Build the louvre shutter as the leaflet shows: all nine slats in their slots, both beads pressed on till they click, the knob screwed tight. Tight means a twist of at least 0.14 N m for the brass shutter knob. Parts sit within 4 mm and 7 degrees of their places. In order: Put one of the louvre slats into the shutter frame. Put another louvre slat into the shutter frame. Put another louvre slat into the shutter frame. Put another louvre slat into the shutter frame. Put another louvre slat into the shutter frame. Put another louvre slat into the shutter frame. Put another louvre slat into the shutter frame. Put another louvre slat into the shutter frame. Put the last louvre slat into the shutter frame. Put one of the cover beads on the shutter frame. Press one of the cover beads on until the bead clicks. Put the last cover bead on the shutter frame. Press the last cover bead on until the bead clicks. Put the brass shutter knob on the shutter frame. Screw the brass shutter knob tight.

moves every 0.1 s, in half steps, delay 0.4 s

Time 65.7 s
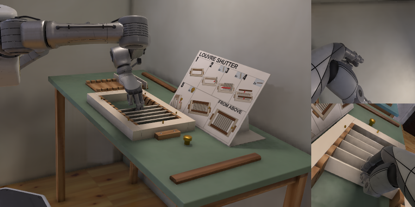C519 R491633624510599513545507411000t522566621i526578637m507577637r489543572e487545566 L412566727576444467456492411104t509510633i525388635m506387635r489387631e296642700

Ri500499500m500500499
Rt501503499i500499500m500500499
Rt502510497i500499500m500499500
Rt502511496
Rt502508497
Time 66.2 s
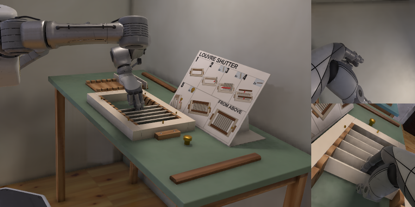C519 R491633624510599513545507411021t517541633i526579637m507578637r489543572e487545566 L412566727576444467456492411104t509510633i525388635m506387635r489387631e296642700

hold
hold
R507474484
R515448474500498500500
R513430485498490498500
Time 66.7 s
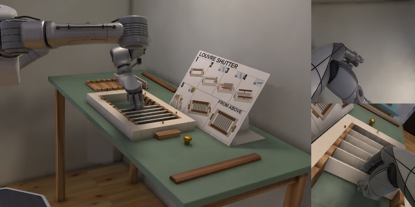C519 R491633624510599513545507411011t519551630i526579637m507578637r489543572e487545566 L412566727576444467456492411104t509510633i525388635m506387635r489387631e296642700

R506430509493480495500t500498501
R493450546491472494500t499494503
R480474573490466492500t498492504
R473490587492464489500t498492504e490486588
R471496586494464489500
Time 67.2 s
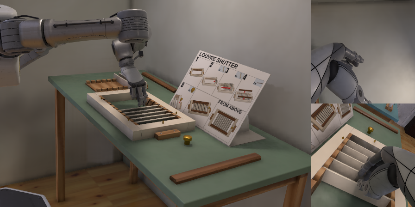C519 R494622622510599513550506413009t519553629i526578637m507577637r489543572e486539561 L412566726576444467456492411104t509510633i525388635m506387635r489387631e296642700

R471498586494462489500
R470500584494462489500
R470500584495462487500
R470500584497462486500
R470498584498462488500
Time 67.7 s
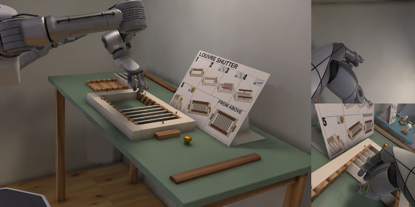C519 R489617641514599508574495433018t517543634i526578637m507577637r489543572e483534578 L412566727576444467456492411104t509510633i525388635m506387635r489387631e296642700

R470500584498464488500
R470500584499464486500
R470500582501462485500
R472498581501462487500
R472498581501462487500
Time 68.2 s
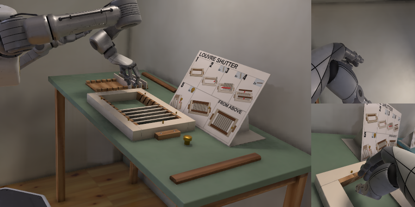C519 R481617665522597510591483462019t517543634i526578637m507577637r489543572e477533598 L412566727576444467456492411104t509510633i525388635m506387635r489387631e296642700

R472500581503462487500
R472500581505462487500
R474500581505462487500
R474502581506462489500
R473508579508462488500
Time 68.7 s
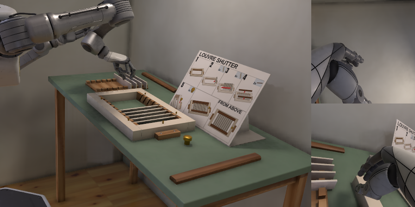C519 R474618687529594517596472495019t517543634i526578637m507577637r489543572e469533613 L412566727576444467456492411104t509510633i525388635m506387635r489387631e296642700

R475514577508462488500t500499500
R478528564508466490500
R485538544507472493500
R492528522505484497500
R499508504504494499500
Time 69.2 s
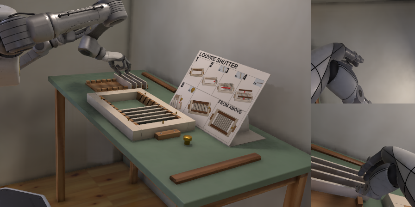C519 R467619710531590531588461525019t517543634i526578637m507577637r489543572e462534623 L412566727576444467456492411104t509510633i525388635m506387635r489387631e296642700

hold
hold
hold
hold
hold
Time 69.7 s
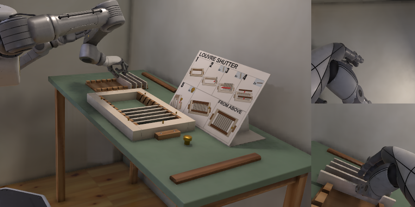C519 R464625719529587539581456538019t517542634i526578637m507577637r489543572e459540627 L412566727576444467456492411104t509510633i525388635m506387635r489387631e296642700

R501498496
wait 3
R502514498
R502532498
R502540498
R500536498
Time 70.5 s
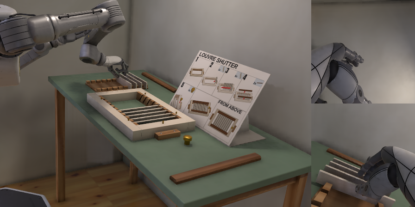C519 R464625719529587539581456538019t517542634i526578637m507577637r489543572e459540627 L412566727576444467456492411104t509510633i525388635m506387635r489387631e296642700

R499522496
hold
hold
hold
Rt501505499i499497499m499498498
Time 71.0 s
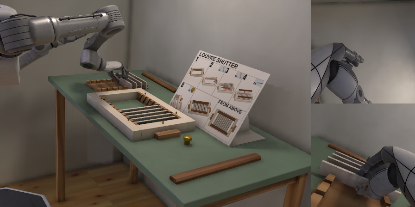C519 R465633719529587539581456538019t517542634i526578637m507577637r489543572e459546628 L412566727576444467456492411104t509510633i525388635m506387635r489387631e296642700

Rt505526488i499493499m499494498
Rt506527488
Rt505522487m500495499
Rt505521484i499494498m500492498
Rt505523482i499490497m500490497
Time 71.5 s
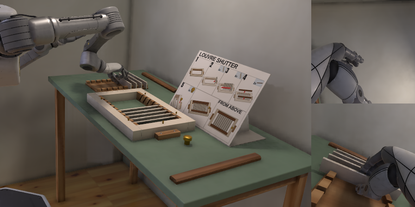C519 R464634719529587539581456538018t517543634i526577637m507576637r489543572e459546628 L412566727576444467456492411104t509510633i525388635m506387635r489387631e296642700

Rt505522482i499489498
Rt505521481
hold
Rt505519483i498487497m499488496
hold
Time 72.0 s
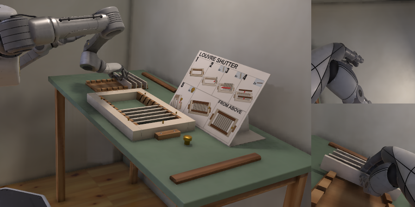C519 R464634719529587539581456538000t522564624i526577636m507576637r489543572e459546628 L412566727576444467456492411104t509510633i525388635m506387635r489387631e296642700

hold
R502470498
R501440496500504500500
R506424478499514504500
R508430460498524509500
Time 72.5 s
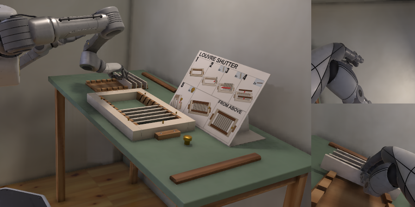C519 R464634719529587539581456538000t522567621i525579637m507578637r489543572e459546628 L412566727576444467456492411104t509510633i525388635m506387635r489387631e296642700

R517446441496532511500
R520464430494536511500
R523480422495538513500
R522490420497536513500
R524496417497536513500
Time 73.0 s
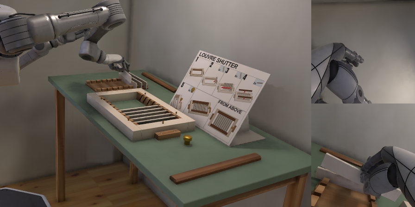C519 R466621714530588536586458530000t522567621i525579636m507578637r489543572e460536625 L412566727576444467455492411104t509510633i525388635m506387635r489387631e296642700

R524498417497538513500
R524500417499538515500
R524500417499538515500
R524500417501536514500
R524500417500536512500
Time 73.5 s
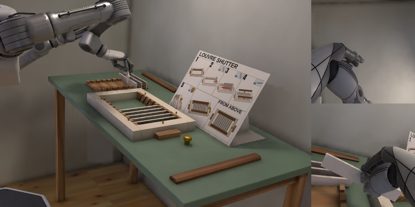C519 R472616695530593524595469502000t522567621i525579636m507578637r489543572e466532617 L412566727576444467455492411104t509510633i525388635m506387635r489387631e296642700

R525500415500538512500
R525500415503538514500
R523500416505536513500
R523500416505536513500
R523500416505538513500
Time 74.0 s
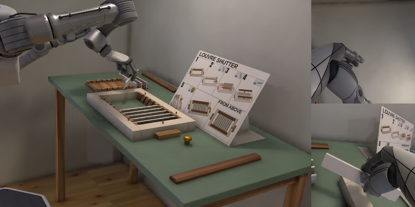C519 R478616673524596516594481470000t522567621i525579636m507578637r489543572e473532605 L412566727576444467455492411104t509510633i525388635m506387635r489387631e296642700

R525500415504538511500
R525502415506538511500
R523502416508536511500
R523506414508536511500
R520510418508536509500
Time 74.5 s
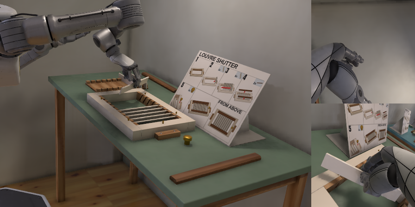C519 R484616652518598513580493441000t522567621i525579636m507578637r489543572e481533589 L412566727576444467455492411104t509510633i525388635m506387635r489387631e296641700

R513524436508532509500
R506532458507526507500
R500524480503516504500
R498508492
hold
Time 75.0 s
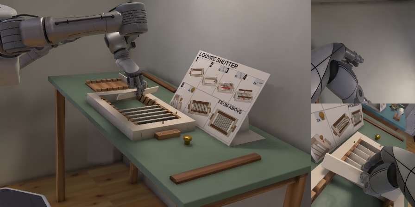C519 R490617630513598515557505418000t522567621i525579636m507578637r489543572e485535568 L412566727576444467455492411104t509510633i525388635m506387635r489387631e295641700

hold
hold
hold
hold
R498498500
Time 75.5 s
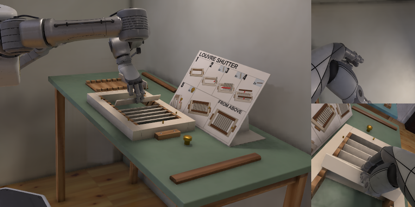C519 R491622625512598516546509411000t522567621i525579636m507578637r489543572e486539563 L412566727576444467456492411104t509510633i525388635m506387635r489387631e296642700

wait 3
R495506503500498498500
R489514506
R489514506500500498500
R490510502
R493508504498498502500
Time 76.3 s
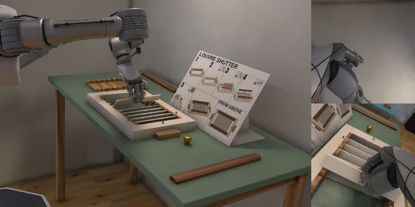C519 R491622625512598516546509412000t522567621i525579636m507578637r489543572e486539564 L412566727576444467456492411104t509510633i525388635m506387635r489387631e296642700

R493512507497494505500
R493520514497494505500
R491528516
R489530517500500502500
R489526515
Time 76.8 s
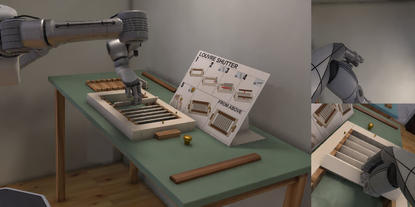C519 R489626627512598515547508412000t522567621i525579636m507578637r489543572e486541567 L412566727576444467456492411104t509510633i525388635m506387635r489387631e296642700

R494514509
R498504502
hold
hold
Rt496479511i500499500m500499500
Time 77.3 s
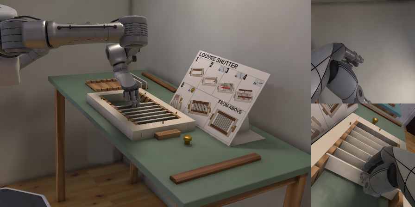C519 R486633631510599514549508413000t522567621i525579636m507578637r489543572e486546572 L412566727576444467456492411104t509510633i525388635m506387635r489387631e296642700

Rt494473512i500499500
R498498498i500499500m500499500
Rt497485505i500499500m500500499
Rt501504499i500499500m500500499
Rt502510497i500499500m500499500
Rt502511496
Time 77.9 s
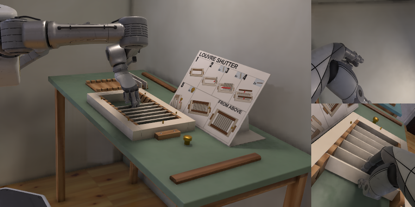C519 R487633631510598514549508413014t519549631i525580637m507578637r489543572e486546573 L412566727576444467456492411104t509510633i525388635m506387635r489387631e296642700

Rt501507497
Rt501504498m500499500
hold
hold
R507474484t500501500
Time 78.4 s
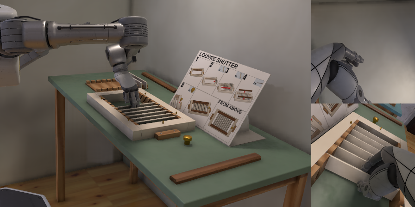C519 R487633632510598515549508413012t519551630i525581637m507579638r489543572e486546573 L412566727576444467456492411104t509510633i525388635m506387635r489387631e296642700

R515450474500498500500
R517432484498490498500
R511432506495482495500t499498502
R502450540492474491500t499493504
R490472569490468492500t498491505
R482488583490464490500t498492504
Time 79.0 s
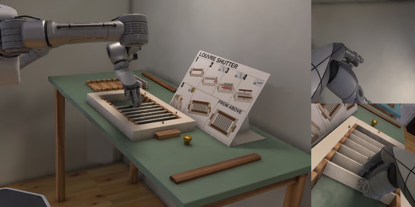C519 R488628629510598515549508413008t520554628i525579637m507578638r489543572e486543569 L412566727576444467455492411104t509510633i525388635m506387635r489387631e296641700

R480496584491462488500t499494502
R480498582493464487500
R480498580496464489500
R480500582496464489500
R480500582497464486500
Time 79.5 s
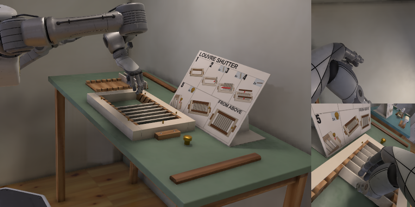C519 R488617641512599510569499428017t518546633i525579637m507578638r489543572e484535579 L412566727576444467456492411104t509510633i525388635m506387635r489387631e296642700

R480500582497464486500
R478500580500462488500
R480500580500462488500
R480500580501462485500
R480500580501464485500
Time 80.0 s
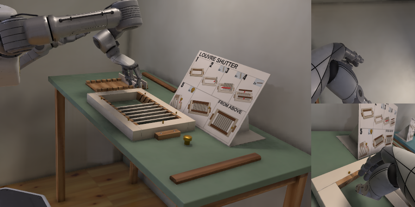C519 R483617663520598510588487454020t517543634i525579637m507578638r489543572e477535598 L412566727576444467456492411104t509510633i525388635m506387635r489387631e296642700

R480500580501464487500
R480500580503462487500
R482500579505462487500
R482500579505464487500
R482504579505464487500
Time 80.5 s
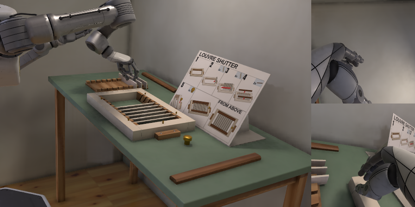C519 R478618685527595515596475486020t517543634i525579637m507578637r489543572e470534612 L412566727576444467456492411104t509510633i525388635m506387635r489387631e296642700

R481508577507462486500
R482516573508462488500
R486528560508466490500
R489536545507472493500
R494528522505484497500
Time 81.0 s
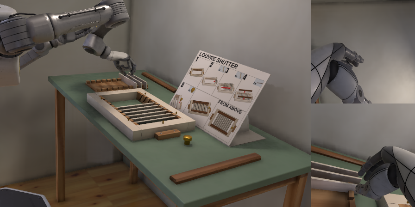C519 R473618708531591527592464517020t517543634i525579637m507578637r489543572e463536622 L412566727576444467456492411104t509510633i525388635m506387635r489387631e296642700

R499510504504494499500
hold
R499498496
hold
R500498498
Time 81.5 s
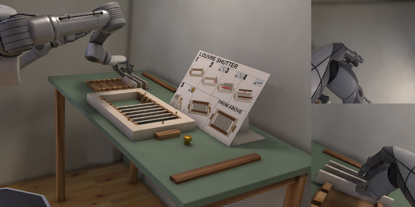C519 R470625723530588538582456538020t517543634i525579637m507578637r489543572e460542627 L412566727576444467456492411104t509510633i525388635m506387635r489387631e296642700

R500508498
R502524498
R502536498
R502540498
R500530498
R499514496
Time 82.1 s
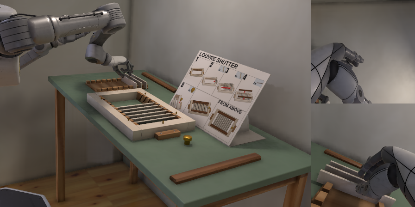C519 R470626723529587539581456538020t517543634i525579637m507578637r489543572e460543627 L412566727576444467456492411104t509510633i525388635m506387635r489387631e296642700

hold
hold
hold
hold
Rt502512496i499494499m500494498
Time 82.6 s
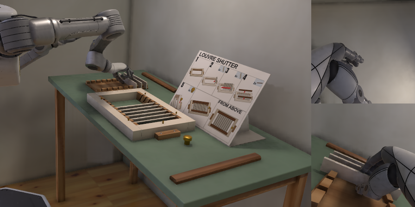C519 R471634723529587539581456538020t517543634i525579637m507578637r489543572e460549628 L412566727576444467456492411104t509510633i525388635m506387635r489387631e296642700

Rt506527487i499492499m500493498
Rt505526487
Rt504519488i500494499m499491497
Rt505521483i500490498m499489496
Rt505522482i500488497
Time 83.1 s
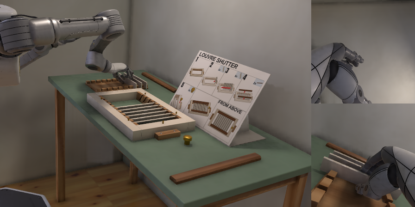C519 R471634723529587539581456538017t518545633i525578637m507577637r489543572e460549628 L412566727576444467456492411104t509510633i525388635m506387635r489387631e296642700

Rt505522481
Rt505521481
Rt505520482
Rt505519484i498486497m499487496
hold
